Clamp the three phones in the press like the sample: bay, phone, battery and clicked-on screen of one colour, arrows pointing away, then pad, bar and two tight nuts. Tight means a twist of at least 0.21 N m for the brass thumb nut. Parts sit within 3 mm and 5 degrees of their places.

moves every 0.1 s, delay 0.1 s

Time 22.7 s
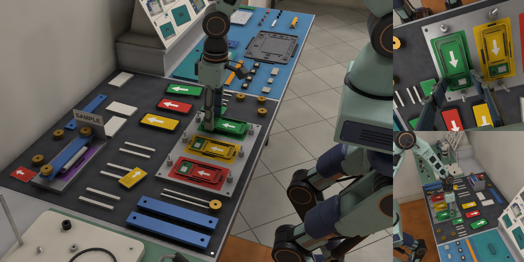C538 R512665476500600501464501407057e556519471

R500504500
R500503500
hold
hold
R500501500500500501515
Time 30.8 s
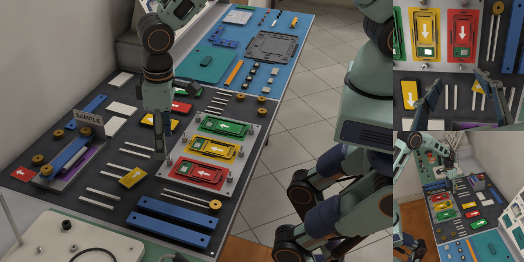C538 R475655434501600501479502402078e541532452

R459511467500535501500
R472517478500528501500
R484520488499520501500
R493514496499511501500
hold
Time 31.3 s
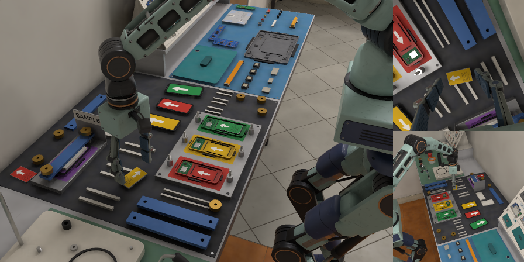C538 R461662423502600501439502421078e533546443

hold
hold
hold
hold
R498506503
R497512505501500501500
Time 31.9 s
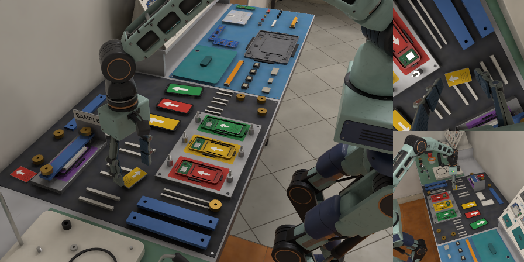C538 R461663423501600501438501422078e533547443

R497514504
R499511500
R500507500
hold
hold
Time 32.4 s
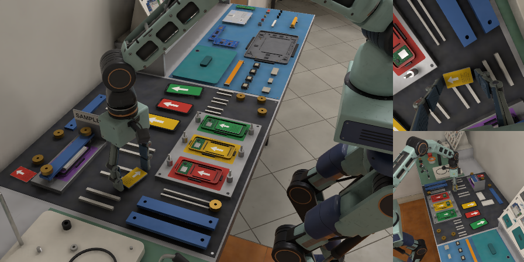C538 R460668425500600502438501422078e531550442

hold
R500500500500500500480
hold
hold
hold
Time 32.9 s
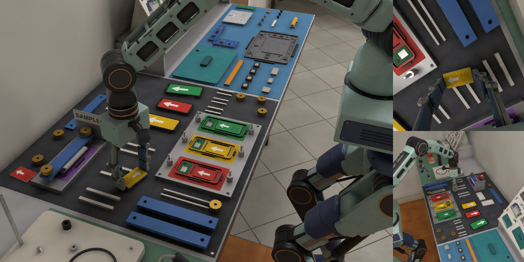C538 R460668425500600501438501422063e531550442

hold
hold
R500500500500500500494
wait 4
R501486500500495500500
R505471502500487500500
R517466508500475500500
R531472514500464499500
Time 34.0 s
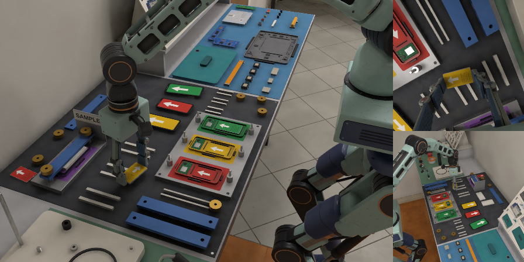C538 R462660426499600501449501414063e535542445

R541482519500458499500
R545492522500457499500
R546499522500458499500
R546502522501459499500
R546504522501458499500
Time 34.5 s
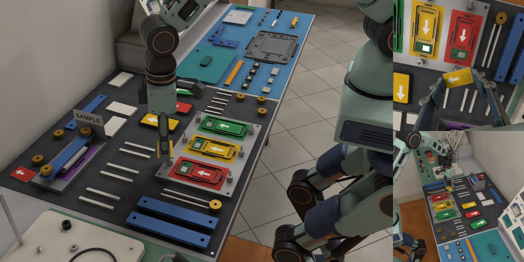C538 R483654435499600501518501402063e546527456

R546506522500458499500
R546509523500457499500
R543510522501459499500
R532513515501467499500
R521515509500475499500
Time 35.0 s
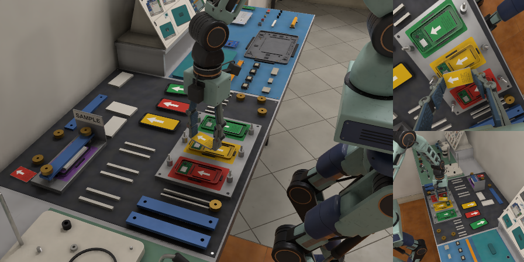C538 R507658447499600501582502443063e557518468

R509510505500487499500
hold
hold
hold
R501503498500501500500
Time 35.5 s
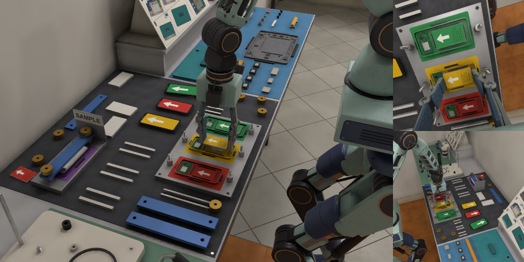C538 R513662450500600501593501464063e557519471

R502506497
R501508498
R500506499
R499503500
R500501500
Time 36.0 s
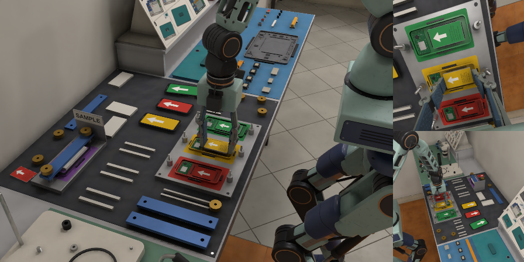C538 R513665449500600501593500464063e554521470

hold
hold
hold
R500501500500500500514
R500501500500500500505
hold
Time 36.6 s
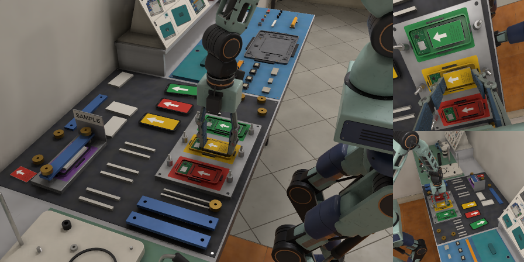C538 R513665449500600501593501464068e554521470

hold
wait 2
R496490504500504500500
R490481510500508500475
R477479522500516500500
R465484532500524500500
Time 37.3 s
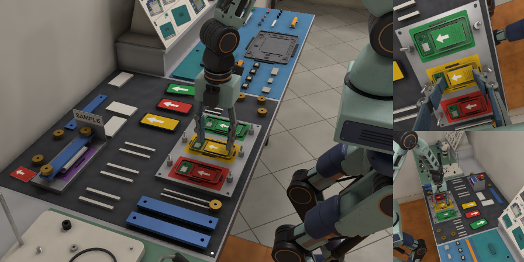C538 R511661451500600501591500458068e557519471

R459488538500528500500
R458489540500529500500
R459489539500529500500
R459490538500529501500
R459490538500528501500
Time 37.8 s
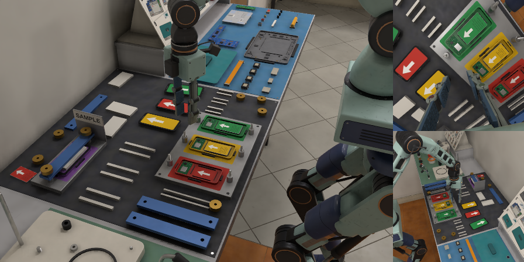C538 R488653473501600501555500416043e552525478

R460490538500528501500
R460490539501528501500
R460490538501528500500
R459490538500528500500
R459490539500528501500
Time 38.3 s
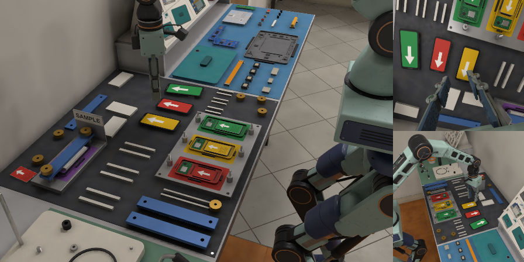C538 R466647493501600501504500400043e541538483

R460490538501528501500
R460490537501527501500
R469496529500521501500
R478499522501516501500
R487501512501509501500
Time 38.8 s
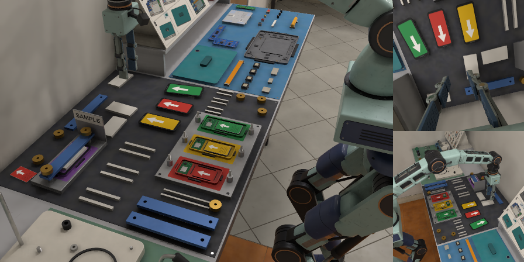C538 R449643510501600500461501408043e531557486

hold
hold
hold
R500499500
hold
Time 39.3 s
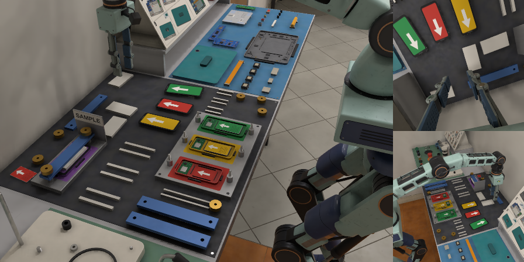C538 R445643513501600501454501411043e528563487

B500501500
B501504500
B501508500
B502511500
B503515499
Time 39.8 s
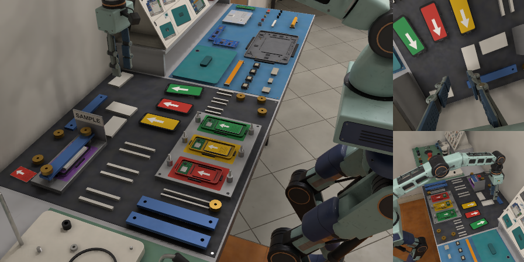C538 R444643511500600501454501411043e527563484

B504518499
B504521499
B504523500
B505526500
B506529499
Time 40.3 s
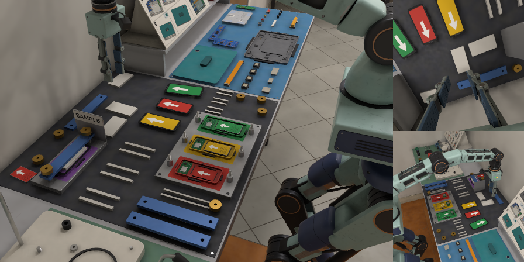C538 R439643504500600501454501411043e522563477

B506531499
B506533499
B506534499
B507536499
B507538499
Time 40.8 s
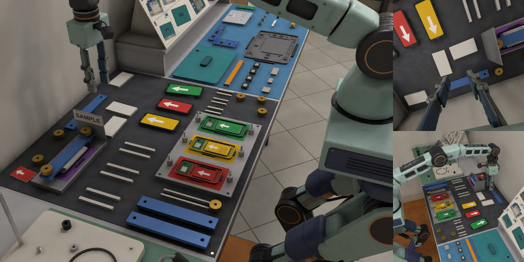C538 R429643488500600501454501411043e511563459

B508538499
R500500500 B508539499
B508539499
B507538499
B507538499
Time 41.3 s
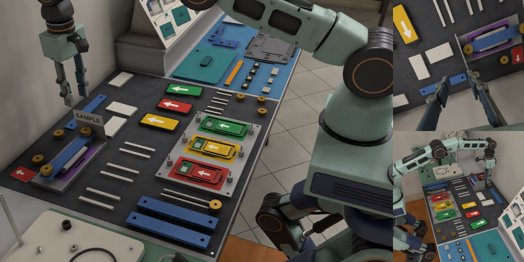C538 R419643472500600501453501412043e502563445

B507538499
B507538499
B507537499
B507535499
B507533499
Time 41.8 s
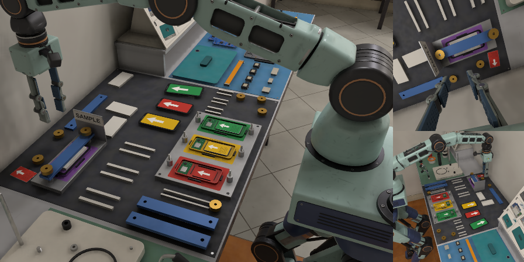C538 R408643455500600501453501412043e491563427

B506531499
B505529499
B505526499
B505524499
B504521499
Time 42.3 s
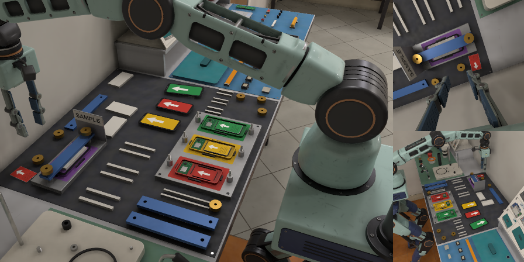C538 R399643441500600501453501412043e482563414

B503519500
B503515500
B503512500
B502508499
B501505499
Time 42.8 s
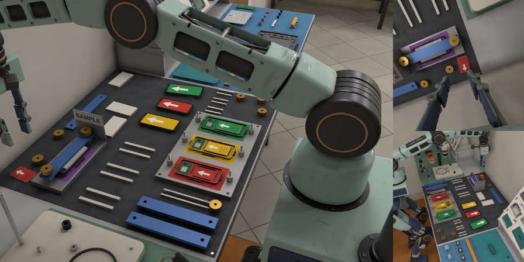C538 R394643434500600501453501412043e476563406

hold
hold
R500502500
R500511497
R499522494
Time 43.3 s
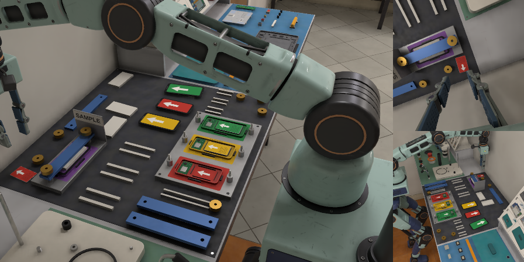C538 R393643433500600501452501412043e476563405

R497533491500499500500
R498539489
R499534492500499500500
R499524495
R499512498
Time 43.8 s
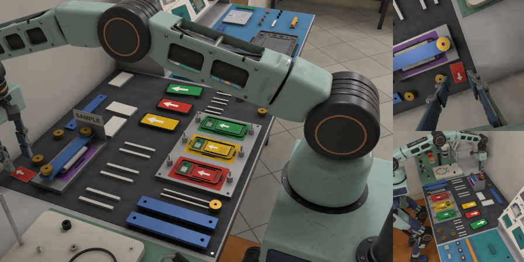C538 R392660429501600501454501411043e473568404

R500504499
R500500500
hold
R500501500
R500508502
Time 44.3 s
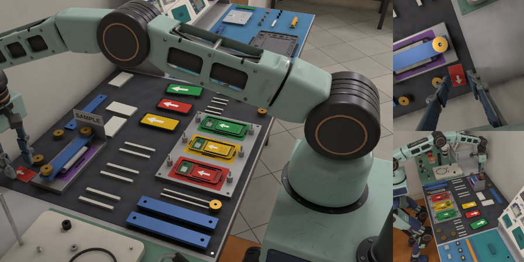C538 R392663428501600501454501411043e473570403

R500514504
R501515503
R501512501
hold
R500503500
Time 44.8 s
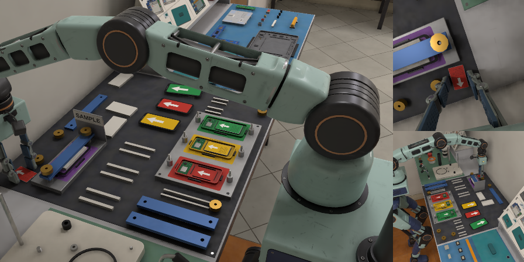C538 R393669429501600501454501411043e472573404

hold
hold
R500502500500500500490
R500502500500500500490
R500502500500500500490
R500502500500500500495
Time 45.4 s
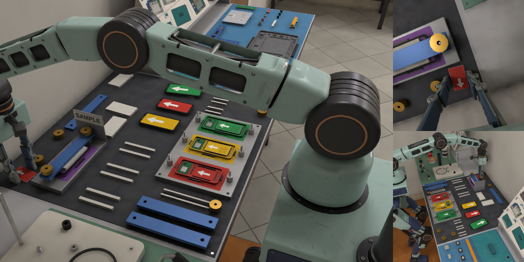C538 R393669429501600501454501411036e472573404

hold
hold
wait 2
R500487500500499500500
R503472500
R514458499500499500500
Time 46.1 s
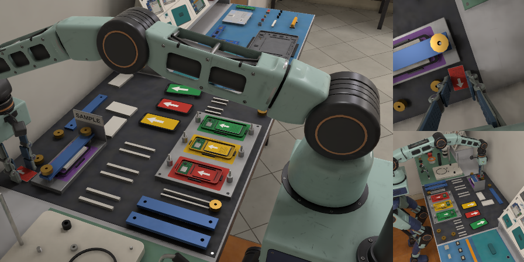C538 R393668429501600501454502411035e473572404

R529457498
R544465499500499500500
R553480499500498499500
R557492499
R559498499500499498500
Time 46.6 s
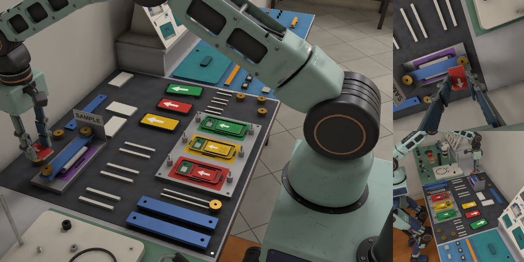C538 R410649429499600502456501410035e486542403

R561501499500499499500
R559502499499498499500
R560502499
R560502500500499498500
R560502500500498499500
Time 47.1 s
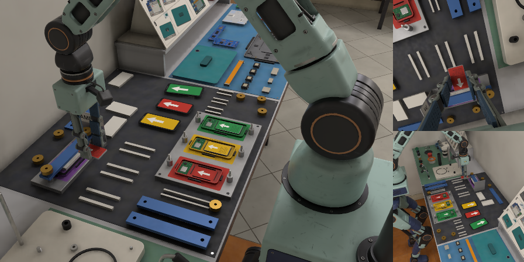C538 R446650428499600501459501409035e508520402

R560502500
R560502500500499499500
R559502499500499498500
R558503499500498498500
R559505500
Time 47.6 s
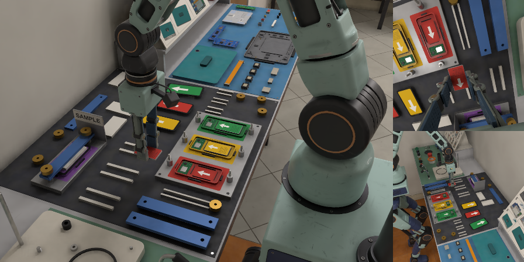C538 R475651428500600502461501408035e522512400

R557510500500499499500
R553515500500499499500
R538520500500499499500
R522521500
R509514500
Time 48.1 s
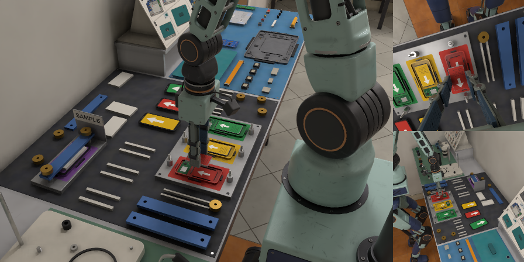C538 R504658427500600501464501407035e530509403

hold
R500500500
hold
hold
hold
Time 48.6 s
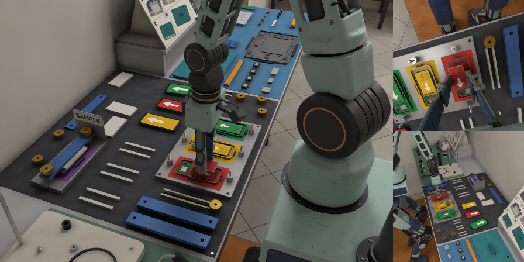C538 R505661428501600501464501407035e529510404

R499505497
R499509494499499501500
R499510495
R500507498500500500500
R500503500
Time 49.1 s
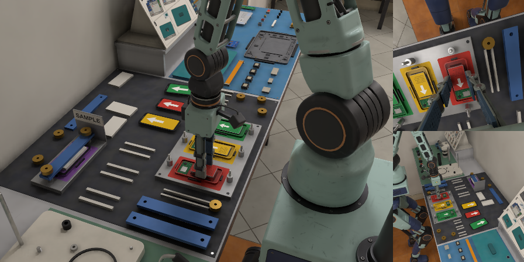C538 R505664426500600500465500406035e527511406

hold
hold
R500501500
R500501500500500500515
R500501499500500500505
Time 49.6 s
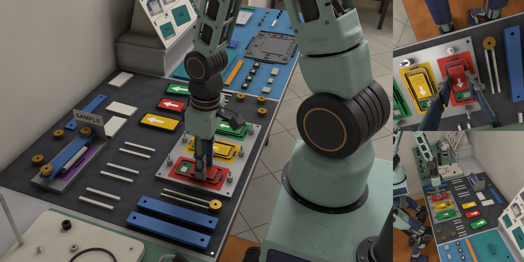C538 R505665426501600501464501407035e526512406

hold
hold
R500501500
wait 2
R499487502
R496475507500500500530
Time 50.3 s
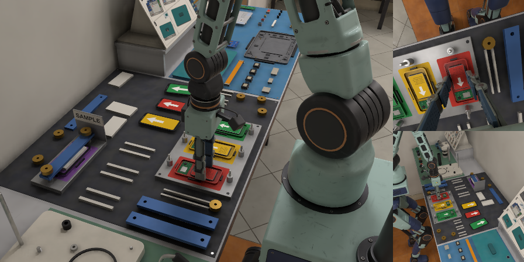C538 R505664426501600500464501407040e526512406

R487473522
R478480537
R473489545
R472494548
R471498549
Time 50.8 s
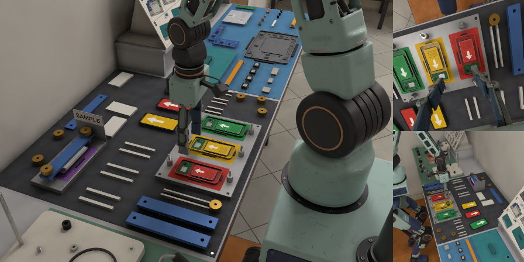C538 R495653442501600500464500407070e530510406

R472500548
R472502548
R472504548
R473509547500500501500
R475514544
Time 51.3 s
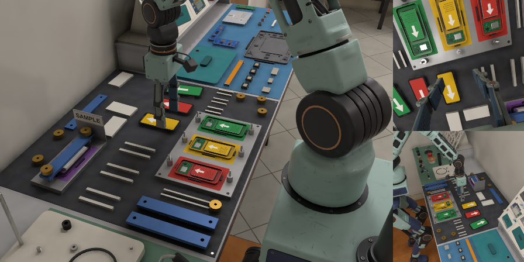C538 R480654469501600500464500407070e521521421

R482519531
R490520517
R496513507
hold
hold
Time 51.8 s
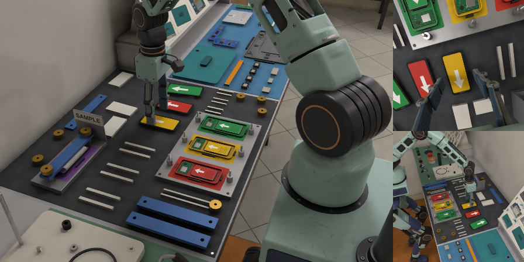C538 R473662481501600499464500407070e515534431

hold
R502507500
R504514501501501500500
R503515501
R501512500
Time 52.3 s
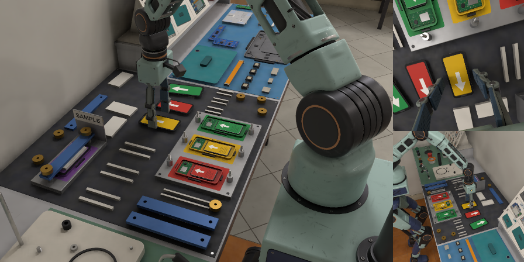C538 R474666481501600501463501407070e514535432

hold
R500502500
hold
hold
R500500500500500500478
hold
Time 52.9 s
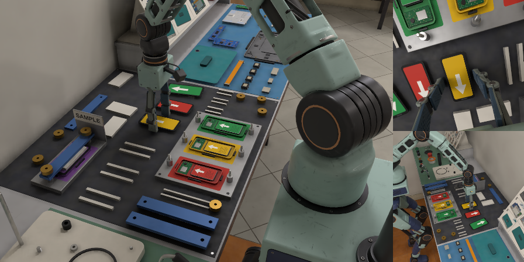C538 R474668481501600501463501407070e514536433

hold
hold
hold
hold
R500500500500500500492
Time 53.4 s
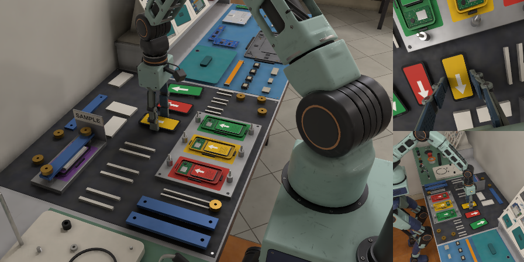C538 R474668481501600501463501407055e514536433

hold
hold
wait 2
R504488497
R511476491
R523472480
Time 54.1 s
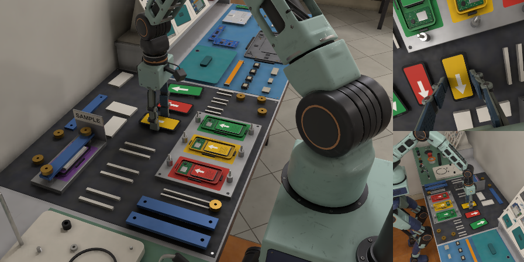C538 R475666480501600501463501407055e514535432

R535474471
R540475467
R541476466
R542481465
R542488465
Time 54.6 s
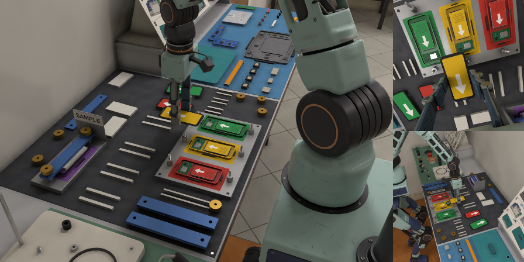C538 R495651464500600501463501407055e531514415

R539506468499500498500
R534524472
R520531484
R509528493
R502516498
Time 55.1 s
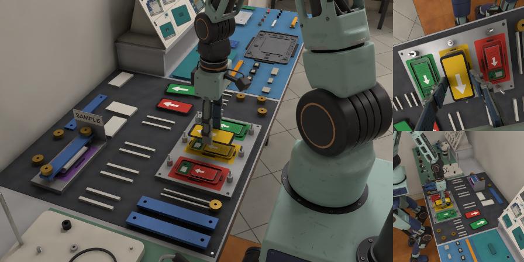C538 R511658450501600501463501407055e535512413

hold
hold
hold
hold
R499504499
R498508499
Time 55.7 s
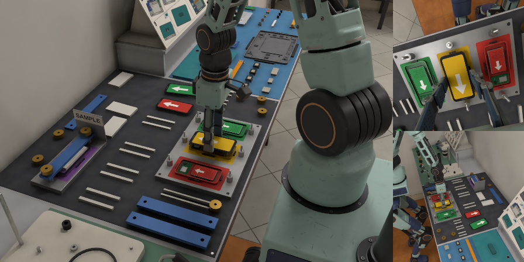C538 R511662450501600500463501407055e533514416

R499508499
R500504500
R500502500
R500502500
hold
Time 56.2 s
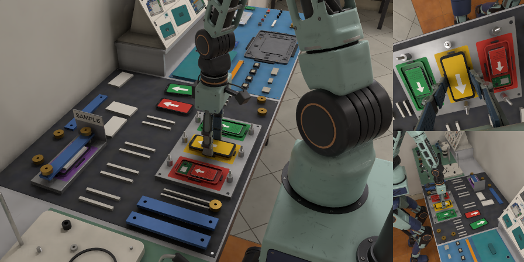C538 R511665449501600500463501407055e531516418

hold
R500501500500500500515
R500501500500500500506
hold
hold
hold
